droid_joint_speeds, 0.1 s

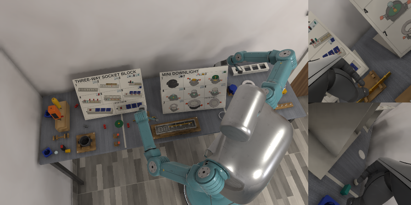R joints 64 90 -90 92 118 -21 -64, 422 -521 75, 15 -19 -97, 79 61 0, 25, tips 15 19 124, 15 75 126, 6 44 74. L joints 54 13 -46 68 45 -61 -9, 602 63 73, 0 0 -100, -73 68 0, 0, tips 15 -36 125, 16 -58 126, 6 -44 74. Torso joints 319. Base. Camera 56 536 1498, 34 -36 -87, -77 -63 -4

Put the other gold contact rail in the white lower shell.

[-0.09, -0.36, -0.03, -0.36, 0.13, 0.10, -0.14, 0.73, 0.000, 0.000, 0.000, 0.000, 0.000, 0.000, 0.000, 0.000, 0.000, 0.01, -0.01, 0.00, -0.03, 0.01, 0.01, -0.01, 1.00, 0.000, 0.000, 0.000, 0.000, 0.000, 0.000, 0.000, 0.000, 0.000, 0.000, 0.000, 0.000, 0.00]
